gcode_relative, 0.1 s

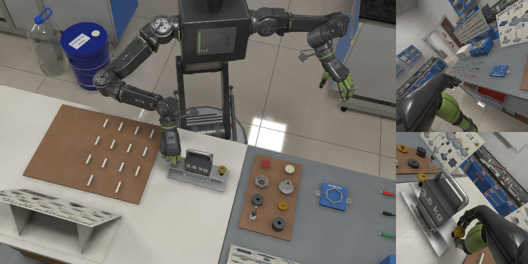R 521 -216 99, 0 0 -100, 100 0 0, 25, tips 15 26 124, 24 66 125, 7 66 125, -10 40 66, -22 39 59. L 400 421 270, 22 13 -97, -83 -49 -26, 96, tips 15 12 123, 21 -106 124, 4 -106 125, -13 -107 122, -28 -104 102. Base. Camera 1348 -259 1510, -55 9 -83, 13 99 2

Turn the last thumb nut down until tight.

T1 G91 G1 X0.0 Y0.0 Z0.0 A0.0 B0.0 C0.0 S6.5
T1 M100 (thumb) 2.0 13.8 -8.7
T1 M100 (index) -1.2 -7.5 -4.2
T1 M100 (middle) 0.0 -7.5 -4.2
T1 M100 (ring) 0.0 0.0 -1.0
